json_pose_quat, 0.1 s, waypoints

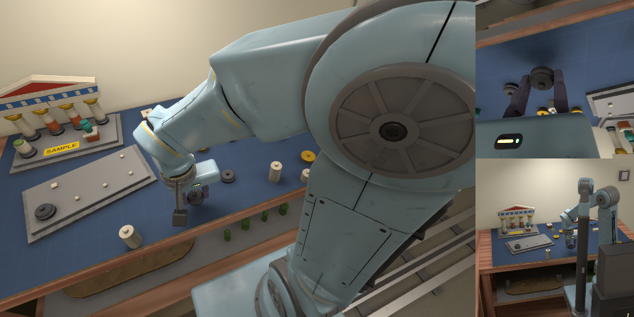R 309 155 55, 0 0 -100, 1 100 0, 37. Base. Camera 12 154 505, 61 -25 -75, -39 -92 0
{"arm": {"position": [0.309, 0.155, 0.055], "rotation": [0.001, -0.004, -1.000, 0.002], "gripper": 0.037}, "base": [0.000, 0.000, 0.000]}

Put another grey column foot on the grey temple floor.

{"arm": {"position": [0.321, 0.183, 0.060], "rotation": [0.000, 0.000, -1.000, 0.000], "gripper": 0.025}}
